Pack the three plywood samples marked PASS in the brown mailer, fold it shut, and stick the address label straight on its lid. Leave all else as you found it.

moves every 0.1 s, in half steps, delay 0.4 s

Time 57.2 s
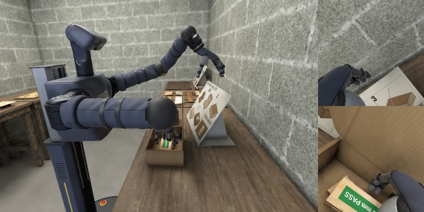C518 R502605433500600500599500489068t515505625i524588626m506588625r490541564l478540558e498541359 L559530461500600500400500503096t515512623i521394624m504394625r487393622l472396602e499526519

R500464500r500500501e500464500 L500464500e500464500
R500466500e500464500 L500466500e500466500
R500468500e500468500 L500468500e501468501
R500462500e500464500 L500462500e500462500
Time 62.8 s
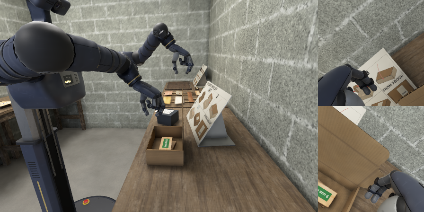C518 R489559410499600502599501486026t515525624i523566625m506566625r490540566l479539559e445497334 L526526466499600498401499510035t515480624i524430625m506429625r490460566l479461559e463510533

R568514464 L503562523i500499500
R551516475 L501542516
R531512486501500499500 L500522508
L500508503
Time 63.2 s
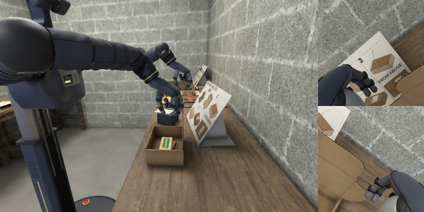C518 R507554396498600504599502488025t515527624i524567625m506567625r490540567l478539560e440496328 L527549474498600496401499511024t515473624i523434625m506434625r490460566l479461559e457520541

R500500500
hold
hold
hold
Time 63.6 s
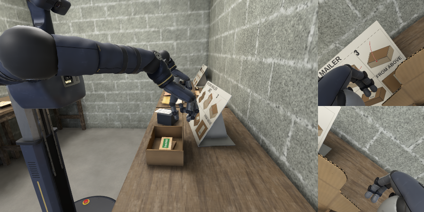C518 R517557391498600505599502489026t515527624i524567626m506567625r490540567l478539560e441499329 L527557477498600496401498512025t515473624i524432625m506433625r490460566l479461559e454524544

hold
L499498499
hold
hold
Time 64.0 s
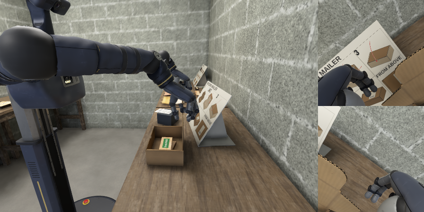C518 R517557391499600505599502489026t515527624i524567626m506567625r490540567l478539560e441499329 L527557477498600496401498512025t515473624i524432625m506433625r490460566l479461559e454524544

hold
R500504503 L501504499
R500508506 L500508497
R501518507 L499516493
R501526510 L497524489
R501532513e510510510 L497534486
R501536516t500503500i500495500m500496500e510512510 L497538483t500496500i500504500m500504500
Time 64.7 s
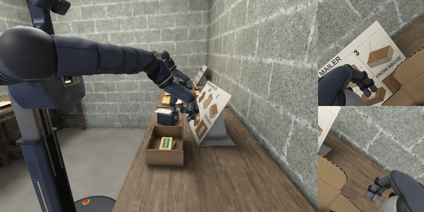C518 R517557391499600505599502489026t515527624i524567626m506567625r490540567l478539560e441500329 L527557476498600496401498512025t515473624i524432625m506433625r490460566l479461559e454524544

R500534514t500504500i500494500m500495500e510512513 L497536486t500495500i500505500m500505500
R501530513i500494500m500495500 L497530489t500495500i500505500m500505500e500516494
R501520507t500503501i500494500m500495500 L497520491t500495500i500505500m500505500
R501508504t500503501i500494500m500495500 L500508494499500499500t500496500i500505500m500505500
